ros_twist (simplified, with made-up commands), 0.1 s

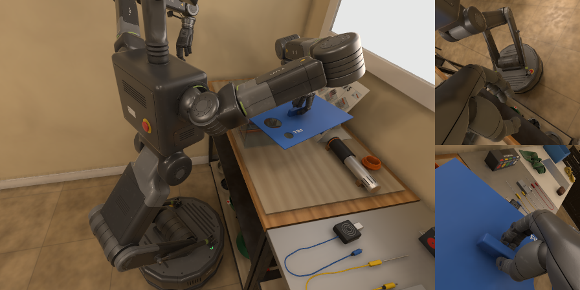R 403 -284 256, -1 0 -100, -17 -98 0, 11, tips 15 32 124, 24 58 125, 6 58 125, -10 42 56, -22 42 51. L 381 399 249, 19 10 -98, 85 49 21, 32, tips 14 -24 124, 23 -70 125, 6 -70 125, -10 -40 66, -22 -39 59. Base. Camera -330 -619 719, 52 54 -66, 74 -67 4

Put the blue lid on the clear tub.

right_twist: {linear: {x: 0.053, y: 0.147, z: 0.037}, angular: {x: 0.02, y: -0.05, z: 0.64}}
right_gripper: {position: 0.000}
right_thumb: {thumb_x: 0.000, thumb_y: 0.000, thumb_z: 0.000}
right_index: {index_x: 0.000, index_y: 0.000, index_z: 0.000}
right_middle: {middle_x: 0.000, middle_y: 0.000, middle_z: 0.000}
right_ring: {ring_x: 0.000, ring_y: 0.000, ring_z: 0.000}
right_little: {little_x: 0.000, little_y: 0.000, little_z: 0.000}
left_twist: {linear: {x: 0.000, y: 0.000, z: 0.000}, angular: {x: 0.00, y: 0.00, z: 0.00}}
left_gripper: {position: 0.032}
left_thumb: {thumb_x: 0.000, thumb_y: 0.000, thumb_z: 0.000}
left_index: {index_x: 0.000, index_y: 0.000, index_z: 0.000}
left_middle: {middle_x: 0.000, middle_y: 0.000, middle_z: 0.000}
left_ring: {ring_x: 0.000, ring_y: 0.000, ring_z: 0.000}
left_little: {little_x: 0.000, little_y: 0.000, little_z: 0.000}
cmd_vel: {linear: {x: 0.000, y: 0.000}, angular: {z: 0.00}}
